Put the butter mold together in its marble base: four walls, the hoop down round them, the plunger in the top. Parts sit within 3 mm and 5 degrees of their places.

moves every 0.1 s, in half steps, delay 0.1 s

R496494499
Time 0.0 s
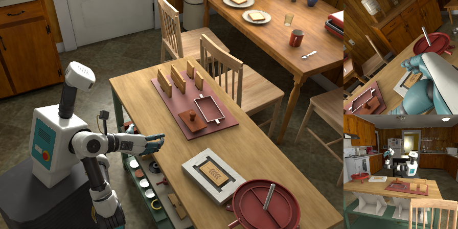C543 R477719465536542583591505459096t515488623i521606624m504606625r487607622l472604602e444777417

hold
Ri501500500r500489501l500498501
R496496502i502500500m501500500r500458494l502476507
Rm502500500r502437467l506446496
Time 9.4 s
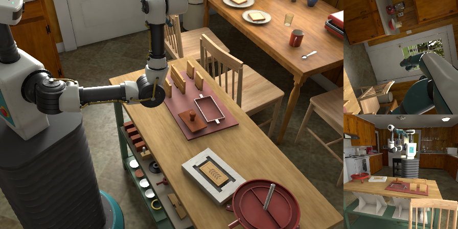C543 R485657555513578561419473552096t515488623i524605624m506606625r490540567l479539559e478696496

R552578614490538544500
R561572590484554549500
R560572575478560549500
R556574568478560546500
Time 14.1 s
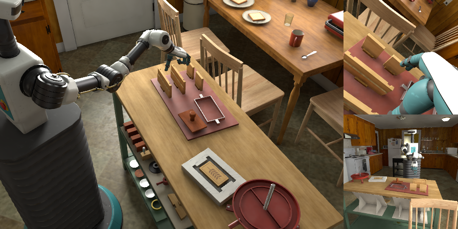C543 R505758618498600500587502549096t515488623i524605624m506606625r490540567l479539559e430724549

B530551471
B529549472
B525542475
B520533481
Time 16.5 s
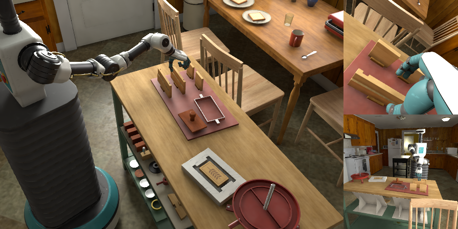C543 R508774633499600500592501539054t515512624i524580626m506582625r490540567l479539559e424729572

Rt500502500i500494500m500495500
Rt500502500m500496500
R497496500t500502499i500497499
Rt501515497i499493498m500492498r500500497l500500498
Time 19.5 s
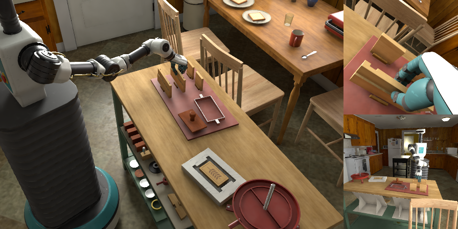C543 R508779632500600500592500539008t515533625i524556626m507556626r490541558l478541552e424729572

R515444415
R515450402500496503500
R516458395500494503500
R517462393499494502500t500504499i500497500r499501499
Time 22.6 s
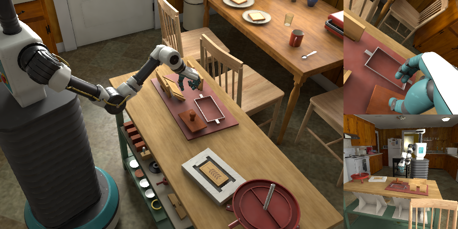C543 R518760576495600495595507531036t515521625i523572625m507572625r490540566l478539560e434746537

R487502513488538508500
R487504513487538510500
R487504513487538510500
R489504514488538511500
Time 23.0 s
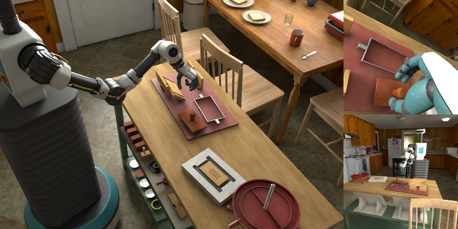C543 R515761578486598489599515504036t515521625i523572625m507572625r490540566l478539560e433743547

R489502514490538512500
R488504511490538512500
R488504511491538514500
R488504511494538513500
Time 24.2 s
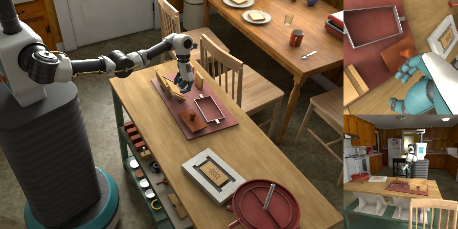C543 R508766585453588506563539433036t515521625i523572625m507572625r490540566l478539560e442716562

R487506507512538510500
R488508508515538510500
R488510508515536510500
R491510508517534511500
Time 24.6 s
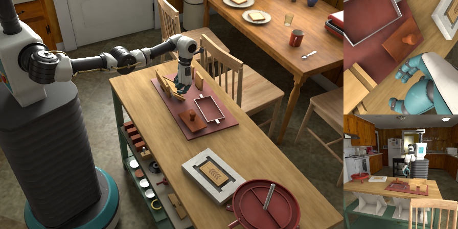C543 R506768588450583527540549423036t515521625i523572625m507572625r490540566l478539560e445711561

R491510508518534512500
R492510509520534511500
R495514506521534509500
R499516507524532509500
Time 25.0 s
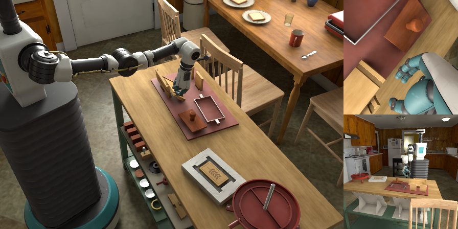C543 R506771591453574549517561423036t515521625i523572625m507572625r490540566l478539560e448711558

R502514504525530507500
R502512504527530504500
R497510500530530504500
R493504499530530504500
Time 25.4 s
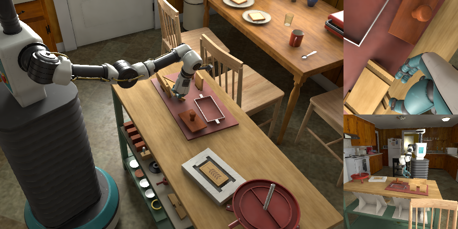C543 R507774593463561570498575433036t515521625i523572625m507572625r490540566l478539560e448721551

R484498497531528507500
R474494497528528510500
R464492499523528516500
R462490503515528523500
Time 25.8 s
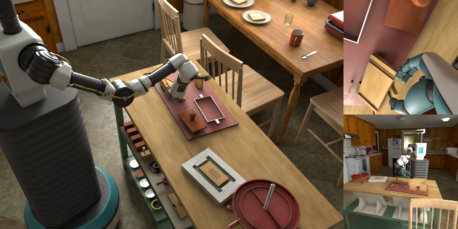C543 R504774593477544587481585451036t515521625i523572625m507572625r490540566l478539560e444736537

R467494506509528528500
R474498510503528528500
R477504512499528527500
R476508514496528527500
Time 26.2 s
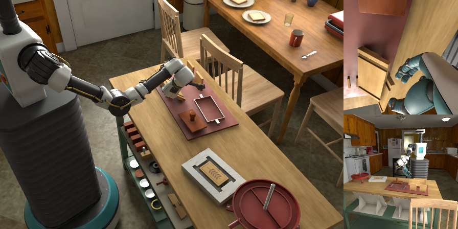C543 R499773595487537592457582462036t515521625i523572625m507572625r490540566l478539560e441742530

R476520514497530523500
R479530514500530516500
R482540509502522507500
R489540504503512503500
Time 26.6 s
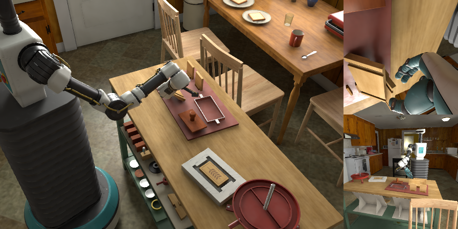C543 R496778598501537593439574471036t515521625i523572625m507572625r490540566l478539560e437747528

R494524501
R497508500501502498500
hold
hold
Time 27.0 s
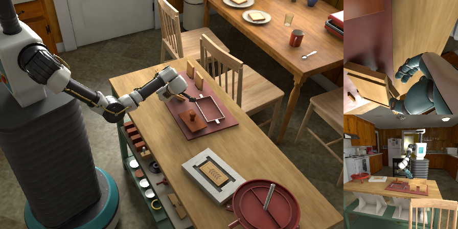C543 R495783598505536593438574474036t515521625i523572625m507572625r490540566l478539560e434749527

R506506505
R515514510499500502500
R520520514
R521520512
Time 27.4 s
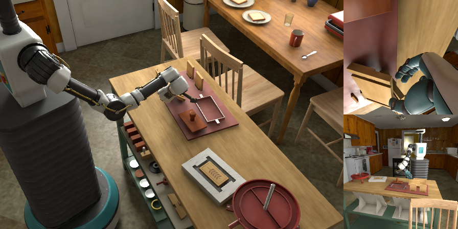C543 R497785599504536593438574474036t515521625i523572625m507572625r490540566l478539560e435748529

R519518508
R515512507
R506506505
hold
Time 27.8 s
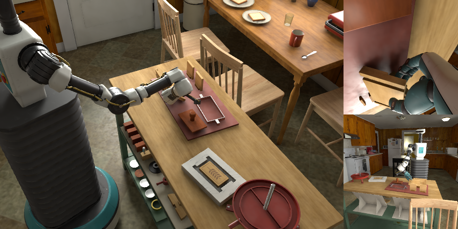C543 R501789601504536593437574474036t515521625i523572625m507572625r490540566l478539560e439743534

hold
hold
Rt500506500i500495500m500495500
hold
Rt500506500i500495500m500495500
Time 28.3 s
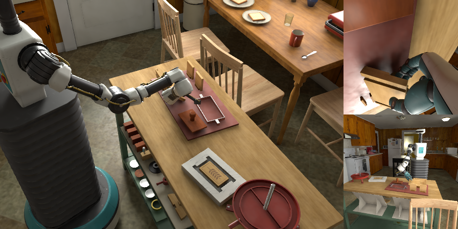C543 R502790601504536593438574474031t515524625i523570625m507570625r490540566l478539560e439743534

Rt500505500i500495500m500495500
Rt500505500i500495500m500495500
Rt500505500i500495500m500495500
Rt500505500i500495500m500495500
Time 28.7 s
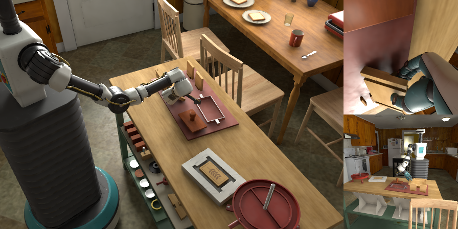C543 R502790601504536593438574474018t515530625i523563625m507563625r490540566l478539560e439743534

Rt500505500i500495500m500495500
Rt500500499i500495500m500495500
Ri500495500m500495500
Ri500494500m500499500
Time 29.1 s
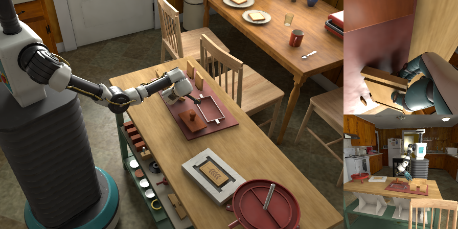C543 R502790601504536593438574474010t515532625i524558626m507558626r490540566l478539560e439743534

Rt501509498i500498499m499498498
Rt502522494i498494497m499493496r500500498l501500498
Rt503531488i497489494m499488493r500500497
Rt503530487i497486494m499486493r500500497l501500497
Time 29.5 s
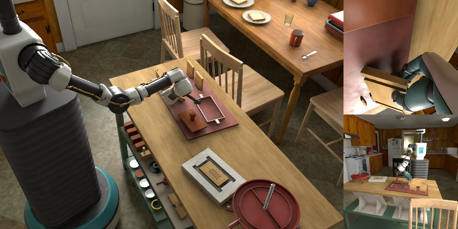C543 R502789601505536593438574474007t515535624i523556626m506557625r490540565l479539559e439743534

Rt504530487i497485494m499485493r500500497
Rr500500497l501500498
Rr500500497l500500498
Ri498485493m499485492r500500497l500500498
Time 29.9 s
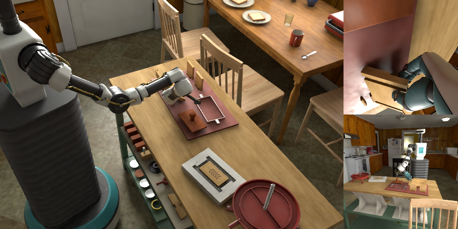C543 R502790601504536593438574474006t515535624i522556625m506556625r490540561l479539556e439743534

hold
Rr500501497l500501498
hold
R497490500
R497478500t504530486i497486494r499501499l500501498
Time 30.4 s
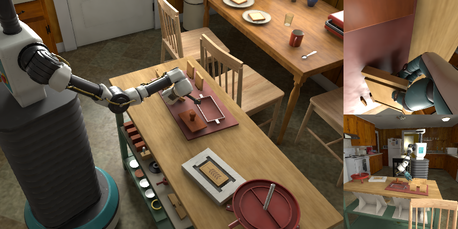C543 R502790601504536593438574474006t515535624i523556625m503556625r491541557l479540553e439743534

R498466499
R498458499
R497456500t502529487i498484493r500502499
R497454500
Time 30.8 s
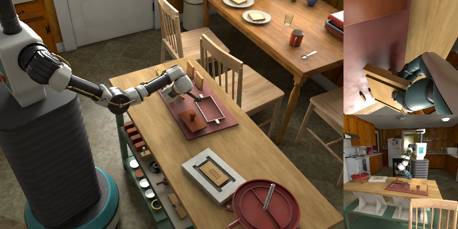C543 R502785601504537593438574474006t515535624i522557625m503555625r490542557l478541551e439743533

R497456500
R497458500
R497468500
hold
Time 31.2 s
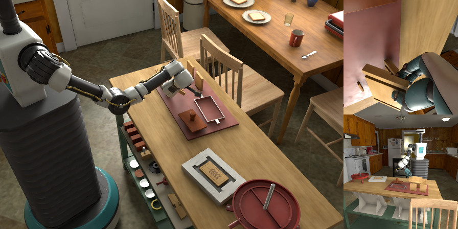C543 R502777601505537593438574474006t515535624i524556625m503556625r490543556l478541551e440743532

hold
hold
R499478494503496500500
R504460485504492498500
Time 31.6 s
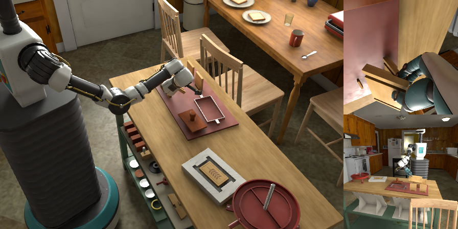C543 R502775601505537593438574474006t515535624i524556625m503556625r490543556l478541551e440742532

R512454469507484495500
R518462455511478493500
R525468440514472486500
R527476435516472480500t501529487l500501500
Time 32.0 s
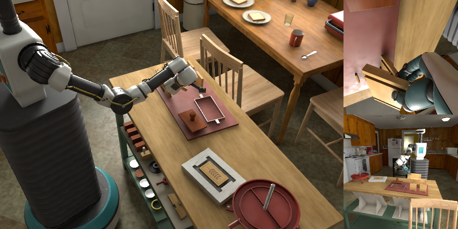C543 R504768596496533594442576471006t515535624i524556625m503556625r490543556l478541551e444739529

R526482433513474474500
R525486438508474471500
R527490445504474467500
R529494454498476468500
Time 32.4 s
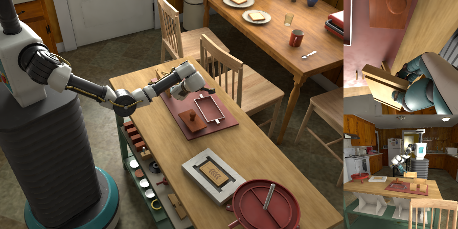C543 R509765582483526595462587469006t515535624i524556625m503556625r490543556l478542551e448735521

R530498465490476471500
R531502474483476473500
R528502481479474478500
R520500485477474481500
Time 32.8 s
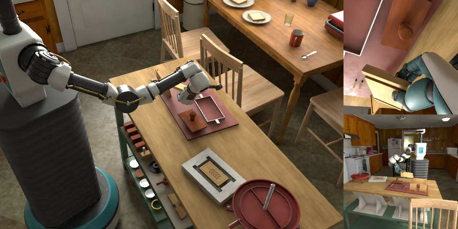C543 R516765574473535589486591460006t515535624i524556625m503556625r490543556l478542551e452729524

R510496488474474484500
R502494488472472487500t500529487i496484493m502485491
R496488489472470490500
R493482489472470490500m500486493
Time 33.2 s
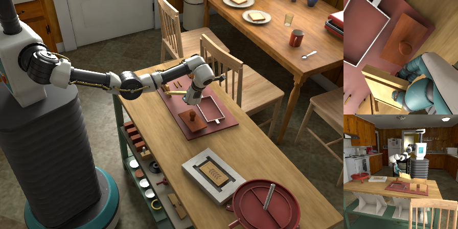C543 R519766571462553576505583444006t515535624i524556625m506556625r490543556l478542551e455720534

R492482488472470493500t502530487i498486494m496489495
R491480485472470493500
R491478482475468493500t505530487m496487494
R492480481475468493500t506529487m498485492
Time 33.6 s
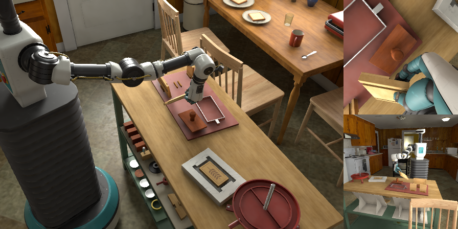C543 R519764567451568555523570433006t511535624i523554625m508557625r490543556l478542551e456710542

R493480477475468493500
R496480473475468493500
R498484470475468495500t507530487m496486493
R500484469475468495500
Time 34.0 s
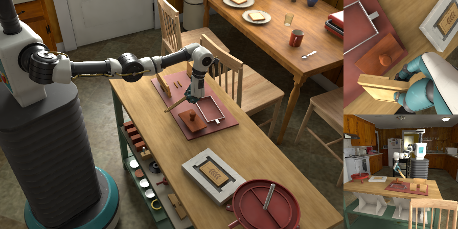C543 R518761562445578530542557429005t511535624i523554625m510557625r490543556l478542551e455708546

R498484468474468497500t508530487m497485492
R498488465474468497500
R501488464474468500500
R502490463476468501500t508530487
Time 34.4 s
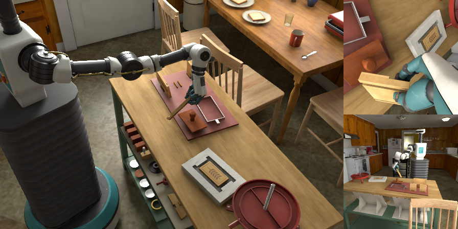C543 R519759554443582503559543432006t512535624i523554625m509557625r490543556l478542551e454708548

R505490465477466502500
R506492467477466502500
R508494468477466502500t509530486
R509496466476466504500
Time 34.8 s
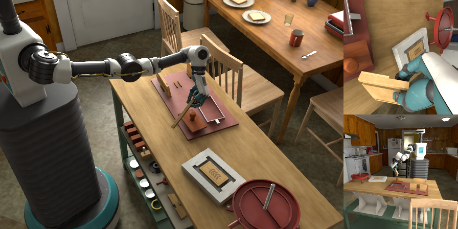C543 R521758546444580476573534441006t513535624i524554625m510557625r490543556l478542551e453711549

R512498466476466504500
R513500464476468504500
R515502463476468504500
R517502460477466507500
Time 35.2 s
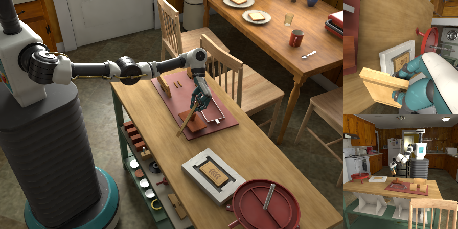C543 R525758538451572451585527455006t515535624i524555625m510557625r490543556l478542551e452715548

R518502455478466505500
R521502452479466504500t508530487m495484492
R520506450483464499500
R517506450487462497500
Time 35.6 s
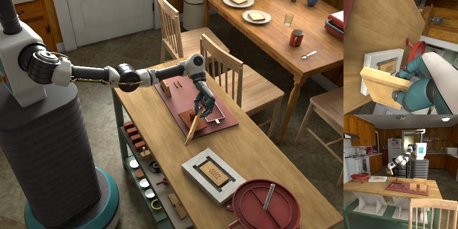C543 R530759529462561431593525472006t515535624i524556625m506556625r490543556l478542551e450722544

R513506449492460494500t503530486i496482491m504489493
R509502451493460492500t500530486i496481491m504491494
R508502452496460492500
R509502454498460490500t496529487m500491495
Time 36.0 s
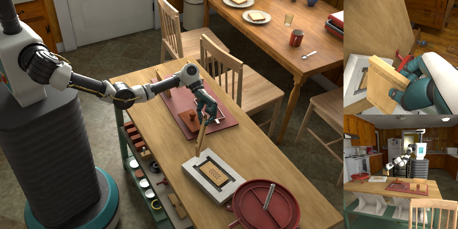C543 R535761518485557419598520497004t522535624i523557625m505552624r490543556l478542551e444738531

R509502454499460489500
R508504452499460489500
R508504452500460490500t495529487i497482492m499491495
R509504454500460490500
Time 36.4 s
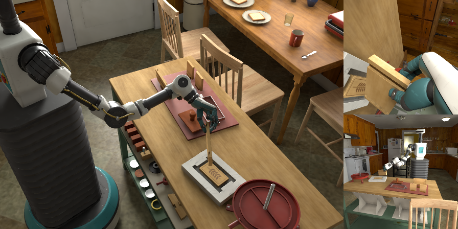C543 R538763509512556418596514524005t522535624i523557625m506553624r490543556l478542551e438747514

R509508454500462490500t494529487
R510514456502462491500
R506526464502466494500m499487493
R504536473502470494500
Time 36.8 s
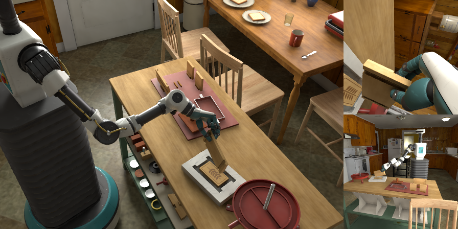C543 R542765499537555425587508549006t518535624i526556625m507556625r490543556l478542551e432748492

R501542483501482496500i495485494
R499538492500490497500
R498524499
hold
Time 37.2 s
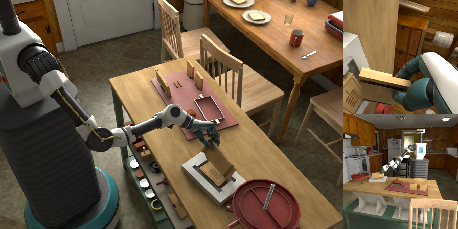C543 R543773496549554432579505561006t514535624i525554625m510557625r490543556l478542551e428747482

Rt504529487i496487494
hold
Rt506529487m495484492
hold
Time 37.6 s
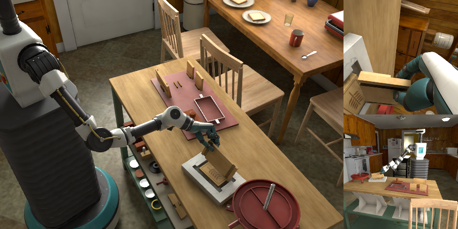C543 R543775496550554432578505562005t512535624i524554625m510557625r490543556l478542551e427747482

hold
hold
Rt506529487m499483491
R499496504
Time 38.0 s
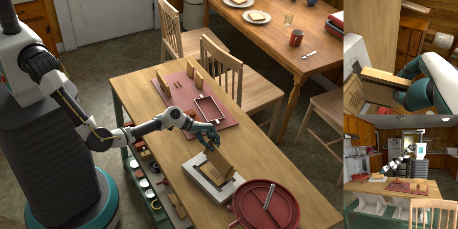C543 R543775495550554432579505562006t513535624i523555625m506557625r490543556l478542551e427747482

hold
hold
hold
R497488500
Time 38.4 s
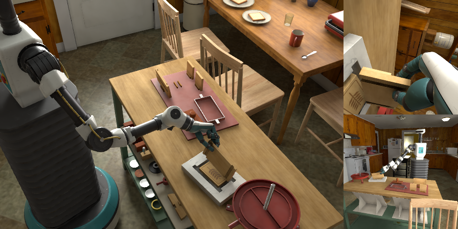C543 R543775496550554432579505562006t514535624i523555625m510557625r490543556l478542551e428748483

R497484500501500498500t506529487
R501484498504500495500
R505488497506498489500
R508492496509498486500
